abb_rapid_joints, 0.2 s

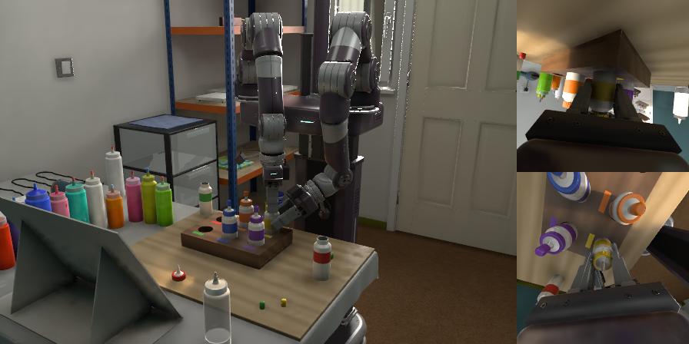R joints -42 46 28 85 0 22 -85, 361 83 130, -1 -1 -100, -80 -60 1, 32. L joints 8 42 84 74 -43 -70 -15, 357 86 81, 62 -56 -55, 67 75 -1, 40. Torso joints 810. Base. Camera 1358 728 597, -78 -54 -30, -57 82 -1
T_ROB_R: MoveAbsJ [-42.0,46.2,27.6,85.2,0.3,21.5,-85.3], vmax, fine, tool0;
T_ROB_R: g_MoveTo 32.5;
T_ROB_L: MoveAbsJ [7.8,41.6,83.6,74.1,-42.7,-70.2,-15.3], vmax, fine, tool0;
T_ROB_L: g_MoveTo 40.2;
Set_torso [809.6];
Set_base [0.0,0.0,0.0];

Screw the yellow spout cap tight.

T_ROB_R: MoveAbsJ [-41.9,46.2,27.7,85.3,0.7,21.4,-73.7], vmax, fine, tool0;
T_ROB_R: g_MoveTo 21.6;
T_ROB_L: MoveAbsJ [7.8,41.7,83.5,74.1,-42.7,-70.1,-15.2], vmax, fine, tool0;
T_ROB_L: g_MoveTo 29.3;
Set_base [0.1,-0.1,0.0];
